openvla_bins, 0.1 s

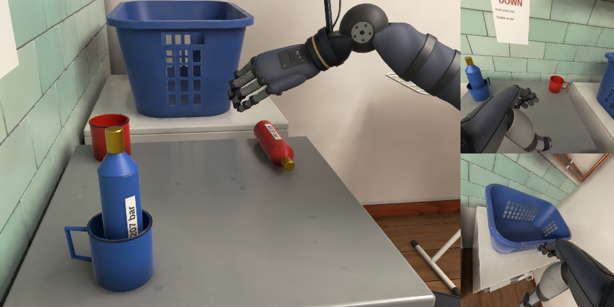R 168 -462 1138, -1 92 40, -80 -25 55, 96, tips 15 -12 123, 21 106 124, 4 106 125, -13 107 122, -28 104 102. L 50 -116 825, -28 42 87, 94 -8 34, 74, tips 15 -2 124, 21 -91 125, 4 -92 125, -13 -92 121, -28 -93 108. Camera 413, 1 -92 -40

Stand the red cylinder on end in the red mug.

128 128 128 128 128 128 255 128 128 128 128 128 128 128 128 128 128 128 128 128 128 128 134 130 146 121 133 126 195 128 128 128 128 128 128 128 128 128 128 128 128 128 128 128
